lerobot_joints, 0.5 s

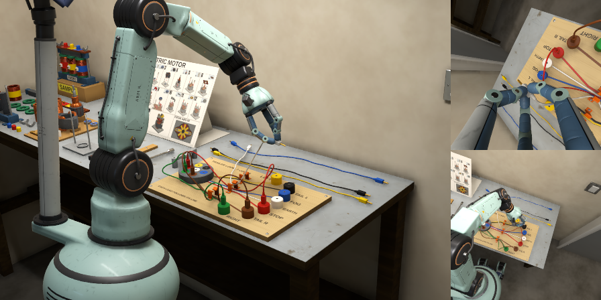R joints 9 3 113 -40 62 -69, 356 -210 193, -10 -58 -81, 11 80 -59, 4, tips 0 -5 144, 12 5 146, -11 4 146. Torso joints 241. Base. Camera -943 -977 782, 75 54 -38, 57 -82 -5
{"j1.pos": 9.5, "j2.pos": 2.8, "j3.pos": 113.0, "j4.pos": -40.2, "j5.pos": 62.3, "j6.pos": -69.4, "grip.pos": 3, "thumb_x.pos": 0.0, "thumb_y.pos": -5.5, "thumb_z.pos": 144.1, "index_x.pos": 12.0, "index_y.pos": 4.6, "index_z.pos": 145.9, "middle_x.pos": -10.9, "middle_y.pos": 4.3, "middle_z.pos": 146.0, "t1.pos": 241.4, "forward.pos": 0.0, "left.pos": 0.0, "turn_left.pos": 0.0}

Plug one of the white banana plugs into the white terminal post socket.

{"j1.pos": 31.8, "j2.pos": 3.3, "j3.pos": 107.0, "j4.pos": -18.6, "j5.pos": 56.7, "j6.pos": -107.1, "grip.pos": 0, "thumb_x.pos": 0.0, "thumb_y.pos": 0.5, "thumb_z.pos": 140.8, "index_x.pos": -1.7, "index_y.pos": -0.9, "index_z.pos": 138.7, "middle_x.pos": 3.2, "middle_y.pos": -2.2, "middle_z.pos": 138.0, "t1.pos": 241.4, "forward.pos": 0.0, "left.pos": 0.0, "turn_left.pos": 0.0}
